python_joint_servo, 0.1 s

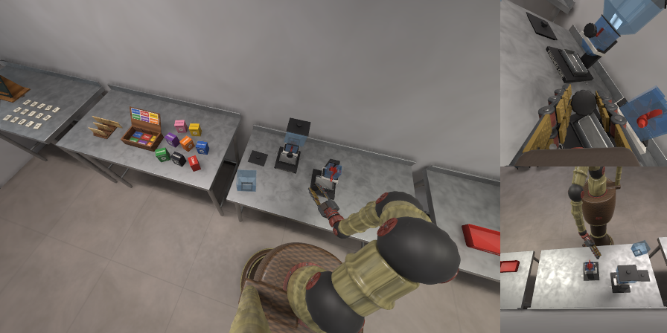R joints 29 41 80 60 -60 -72 -49, 563 -38 896, 81 48 -32, 55 -46 69, 39. Torso joints 454. Base. Camera 41 208 1928, 47 15 -87, 29 -96 0
arm.servo_j([0.514, 0.723, 1.397, 1.047, -1.043, -1.259, -0.848])
arm.gripper.move(0.039)
torso.move(0.454)
base.move(0.000, 0.000, 0.000)

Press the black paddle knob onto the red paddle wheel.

arm.servo_j([0.619, 0.838, 1.418, 0.909, -1.149, -1.442, -1.049])
arm.gripper.move(0.030)
